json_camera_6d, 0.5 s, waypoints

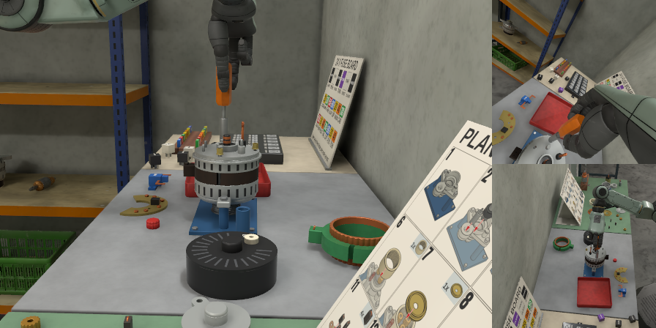R -39 -159 893, -1 97 24, 8 -24 97, 28, tips 19 32 148, 31 81 150, 8 79 149, -13 50 71. Base. Camera 323, 2 -97 -25
{"arm": {"position": [-0.039, -0.159, 0.893], "rotation": [-0.997, -0.033, 0.076, 0.082, -0.241, 0.967], "gripper": 0.028, "thumb": [0.019, 0.032, 0.148], "index": [0.031, 0.081, 0.150], "middle": [0.008, 0.079, 0.149], "ring": [-0.013, 0.050, 0.071]}, "base": [0.000, 0.000, 0.000]}

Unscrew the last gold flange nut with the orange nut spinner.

{"arm": {"position": [-0.041, -0.159, 0.893], "rotation": [-0.628, -0.198, 0.752, 0.778, -0.143, 0.612], "gripper": 0.035, "thumb": [0.020, 0.029, 0.148], "index": [0.031, 0.083, 0.150], "middle": [0.008, 0.083, 0.149], "ring": [-0.013, 0.049, 0.079]}, "base": [0.000, 0.000, 0.001]}
